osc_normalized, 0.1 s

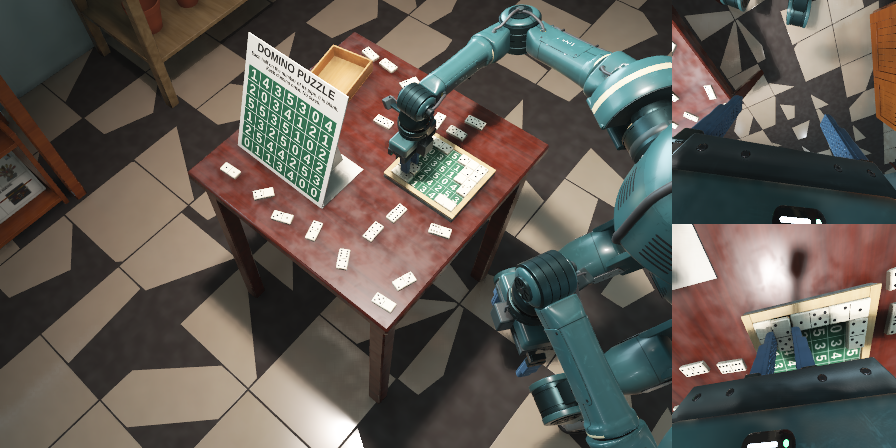R 421 -368 755, 0 0 -100, -79 -61 0, 23. L 395 131 960, 0 0 -100, 0 100 0, 110. Base. Camera 690 407 1879, -6 -50 -86, -98 18 -4

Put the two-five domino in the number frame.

[0.000, 0.000, 0.000, 0.000, 0.000, 0.000, 0.76, 0.000, 0.000, 0.000, 0.000, 0.000, 0.000, -1.00, 0.000, 0.000, 0.000]
